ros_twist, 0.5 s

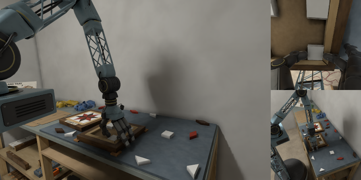R 463 -153 45, -1 -2 -100, -20 -98 2, 45, tips 0 -37 160, 30 98 175, 0 31 160, -30 109 169. Base. Camera -181 -535 420, 92 36 -17, 36 -93 -4

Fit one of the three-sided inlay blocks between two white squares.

twist: {linear: {x: -0.023, y: -0.087, z: 0.085}, angular: {x: -0.02, y: 0.00, z: -0.02}}
gripper: {position: 0.039}
thumb: {thumb_x: 0.000, thumb_y: 0.010, thumb_z: -0.002}
index: {index_x: 0.000, index_y: 0.026, index_z: -0.020}
middle: {middle_x: 0.000, middle_y: 0.000, middle_z: 0.000}
ring: {ring_x: 0.000, ring_y: 0.018, ring_z: -0.014}
cmd_vel: {linear: {x: 0.000, y: 0.000}, angular: {z: 0.000}}
